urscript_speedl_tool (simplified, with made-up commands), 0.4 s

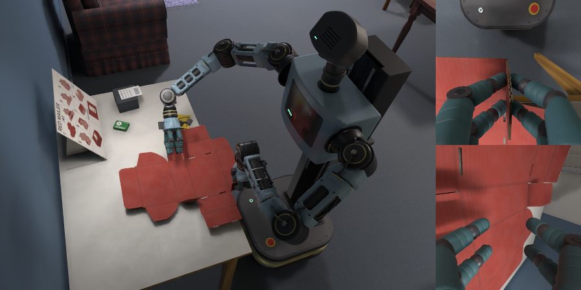R -120 1117 842, 15 57 -81, 30 -80 -52, 40, tips 19 -29 131, 19 28 131, -19 28 131, -19 -28 131. L 150 1152 710, -1 100 0, 31 0 -95, 0, tips 18 6 130, 19 -7 131, -19 -7 131, -19 6 131. Base. Camera 1839, 4 79 62, 100 -5 0

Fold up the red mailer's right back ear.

right: speedl(in_tool([-0.007, -0.044, -0.026, 0.00, 0.00, 0.00]), a=5)
right: rq_move(162)
right: set_thumb([0.000, 0.000, 0.000])
right: set_index([0.000, 0.000, 0.000])
right: set_middle([0.000, 0.000, 0.000])
right: set_ring([0.000, 0.000, 0.000])
left: speedl(in_tool([0.054, 0.082, -0.002, -0.01, 0.02, -0.05]), a=5)
left: rq_move(255)
left: set_thumb([0.000, 0.000, 0.000])
left: set_index([0.000, 0.000, 0.000])
left: set_middle([0.000, 0.000, 0.000])
left: set_ring([0.000, 0.000, 0.000])
set_base([0.000, 0.000, 0.000])
